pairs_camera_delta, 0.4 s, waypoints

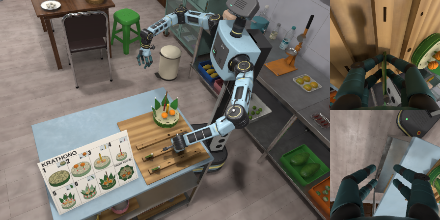R -148 -324 1756, -12 77 62, 73 49 -47, 36, tips 19 -26 131, 19 26 131, -19 26 131, -19 -26 131. L 71 205 1453, -3 19 98, -37 -91 17, 1, tips 19 8 131, 19 -10 131, -19 -8 131, -19 8 131. Base. Camera 2076, 11 -65 -75

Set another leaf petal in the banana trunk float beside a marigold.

R: position x=+0 y=+0 z=+0 grip=+1 thumb thumb_x=+0 thumb_y=+0 thumb_z=-1 index index_x=+0 index_y=+1 index_z=+0 middle middle_x=+0 middle_y=+0 middle_z=+0 ring ring_x=+0 ring_y=+1 ring_z=+0 | L: position x=+2 y=-10 z=-13 grip=-1 thumb thumb_x=+0 thumb_y=-17 thumb_z=-9 index index_x=+0 index_y=+26 index_z=-15 middle middle_x=+0 middle_y=+24 middle_z=-14 ring ring_x=+0 ring_y=-24 ring_z=-14 | base forward=+0 left=+0 turn_left=+0.0
